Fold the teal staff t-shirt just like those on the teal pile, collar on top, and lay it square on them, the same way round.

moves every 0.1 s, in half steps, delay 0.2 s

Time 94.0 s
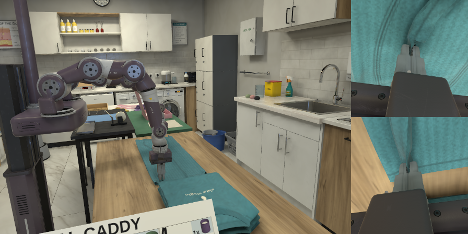C513 R481631512500600500596500528003e456509508 L472632642500600500404500472004e427526620

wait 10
R506498501500500500527 L506498501500500500526
R514496503502500500540 L514496503500500500540
R517496505502500500533 L518496503500500500527
R521496506 L519496506
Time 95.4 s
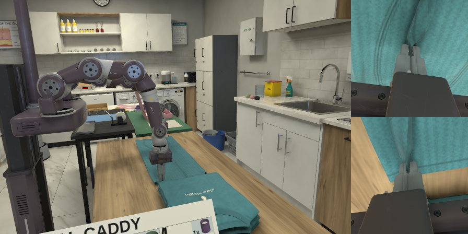C513 R481631512500600500596500528012e457509508 L472632643500600500404500472018e427526620

R521496506 L517494505
R523494506 L518490503
R525490507 L516488503
R523488506 L514482503
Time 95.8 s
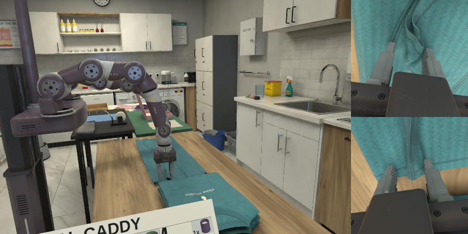C513 R486631514500600501596500528045e457510508 L477631644500600500404500472045e426532619

R521484506 L510472502
R521478506 L506460501
R515464505 L500450500
R508452501 L493444497
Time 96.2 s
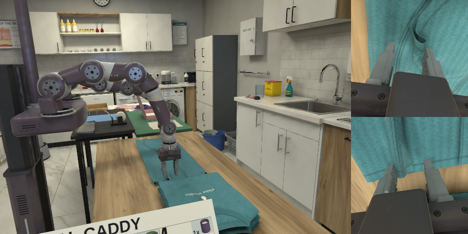C513 R491628515500600501596500528045e457511509 L481628645500600500404500472045e426536619

R500446500 L487440485
R493444497 L483440472
R481448494 L477444459
R475456491 L473454452
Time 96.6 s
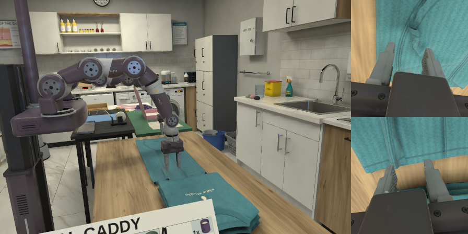C513 R494619516500600501596500528045e456503509 L480617644501600500404501472045e428520619

R483474495 L482472468
R494490499 L492490488
hold
hold
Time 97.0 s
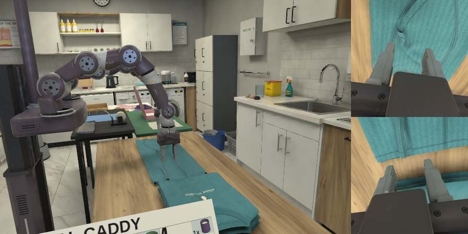C513 R490610515500600501596500528045e453494508 L476607636501600501404501472045e427504615

hold
hold
hold
hold
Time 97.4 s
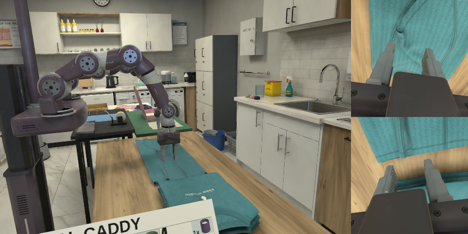C513 R490610515500600501596500528045e453494508 L476607636500600500404500472045e427504615

L498498500
hold
hold
B500499500
B503494500
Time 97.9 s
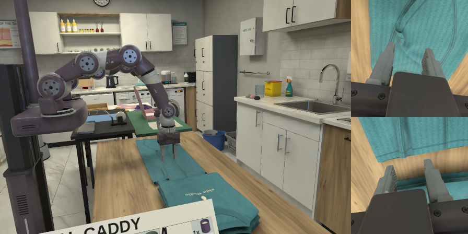C513 R490610515500600501596500528045e453494508 L476607636500600500404500472045e427504615

B507484500
B512472501
B517461501
B521453500
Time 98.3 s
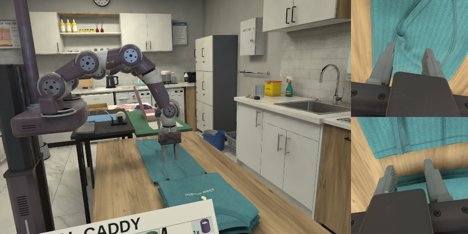C513 R493609512500600500596500528045e456494505 L479607633501600500404500472045e429504612

B523448500
B525444501
B525443502
B524446501
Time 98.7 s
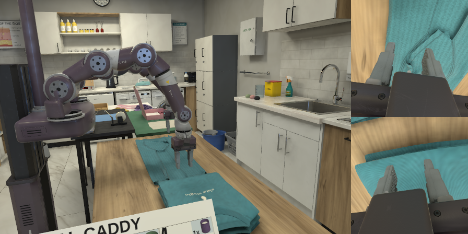C513 R509610493500600501596500528045e470494489 L494607614500600500404500472045e443504596

B523450500
B520456500
B515465501
B511476501
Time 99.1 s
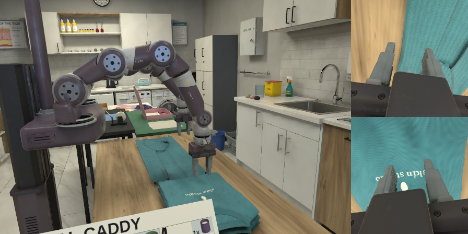C513 R525610474500600501596500528045e486494469 L510607595500600500404500471045e460504576

B506487500
hold
hold
hold
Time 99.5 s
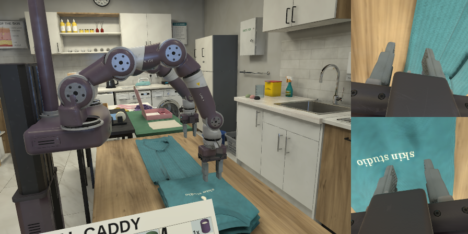C513 R532610466500600501596500528045e495494460 L517607587500600500404500471045e468503567

hold
hold
hold
hold
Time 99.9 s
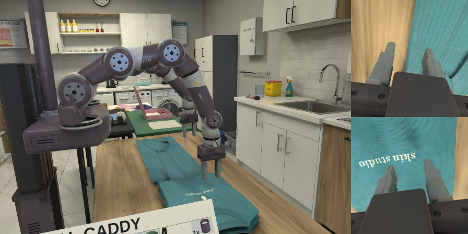C513 R531610467500600501596500528045e495494460 L516607588500600500404500471045e468504567

hold
hold
hold
Re494508499 Le502504500
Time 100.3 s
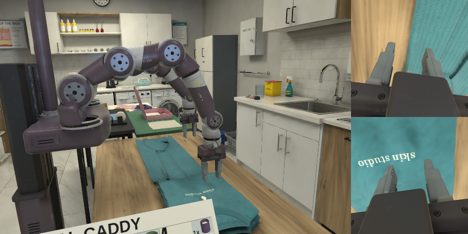C513 R531610467500600501596500528045e495494460 L516607588500600500404500471045e468504566

hold
R498498500500500500505e488512498 L498498500500500500505e500504500
R496498501e488512498 L498498498e502506498
R494498501500502500500 L497498495500498500500
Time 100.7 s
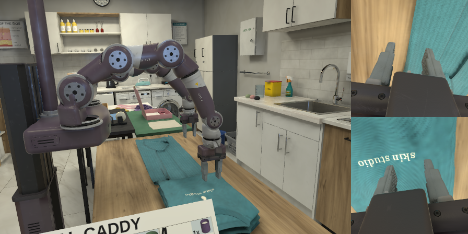C513 R531610467500600501596500528045e494495460 L517607588500600500404500471045e468503567

R493498503500506500500 L498498491500494500500
R489498506500508500500 L500498490500492500500
R484498511500510500500 L501498486500490500500
R481498515500514500500 L501498482500486500500
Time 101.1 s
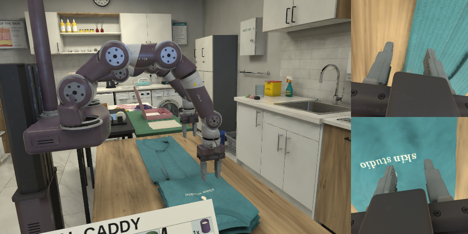C513 R530610468500600501597500525045e492496460 L517607587500600500405500468050e468503566

R477498516500516500500 L501498476500484500500
R474498517500518500500 L501498474500482500500
R472498521500522500500 L504498470500478500500
R469498525500524500500 L504498466500476500500
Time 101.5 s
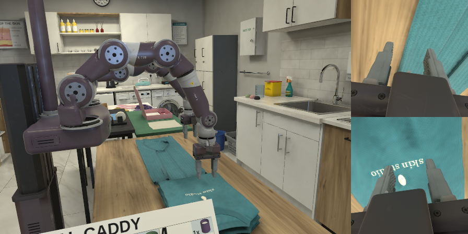C513 R526610471500600500599500515050e490494462 L517607582500600500409500458050e469503564

R465498524500526500500 L504498466500474500500
R464498528500528500500 L505498462498472498500
R460498529500530502500 L506498460498472498500
R458498531500532500500 L506498458500470500500
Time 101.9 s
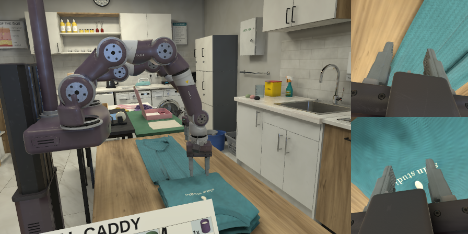C513 R520610476501600500600500495050e488492466 L519607575500600501419500442050e470502560

R457498533500532500500 L504498456500468500500
R457500533500532500500 L505498454500466500500
R455500534500534500500 L507500454498466500500
R455500534500536500500 L507502452498466500500
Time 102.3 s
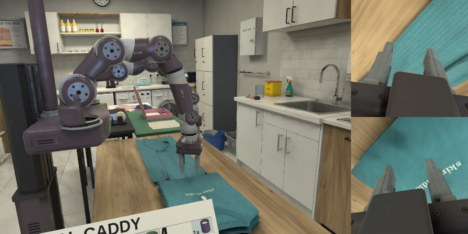C513 R511610484501600500596500471050e484490472 L521607566500600501435501424050e471501554

R455502534500536502500 L505502452500466500500
R454504536502536502500 L505504452500466500500
R455504534502534500500 L507506452498466500500
R455506532500534500500 L507508454498466500500
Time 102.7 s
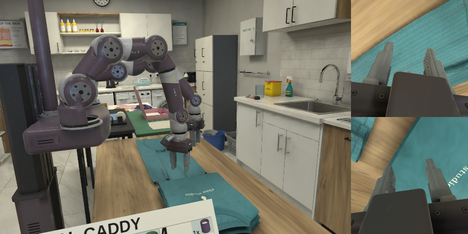C513 R501611492500600500584500446050e479489479 L522608555500600501457501409050e473502548

R455510532500534500500 L506512456500466500500
R457512533500534500500 L506516456500468500500
R459514531500532500500 L506518458498470500500
R462516529500530500500 L506520460498470500500
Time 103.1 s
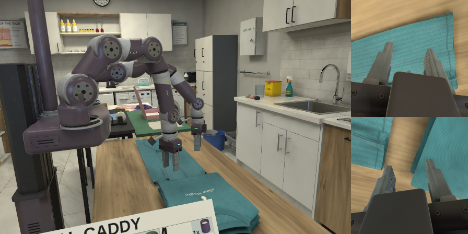C513 R491613499501600500568499426050e474489486 L524611546500600501482501402050e474504542

R464518528502528500500 L505522462500472498500
R465520526502526500500 L505526464500474498500
R467522522500522500500 L504528468500478500500
R472522521500520500500 L503528472498480500500
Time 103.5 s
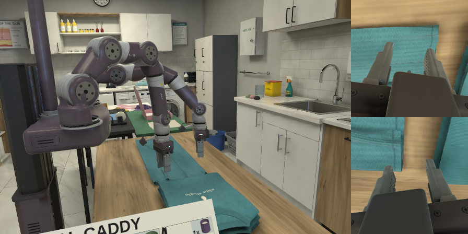C513 R483617506500600500549500413050e470492492 L526616537500600501505501400050e475510537

R476520518502520500500 L501528474498482500500
R479520516502516500500 L500526478500484500500
R481518513500512500500 L501522482500488498500
R484514509500510500500 L503516486500490498500
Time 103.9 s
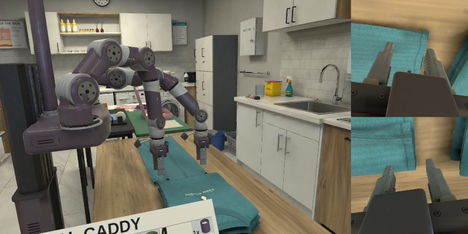C513 R478622511500600500535500406050e466497497 L527623531499600500520500402050e476517533

R491510506500508500500 L500512490
R493506505 L499506494500496500500
R495502503500502500500 L496504497
hold
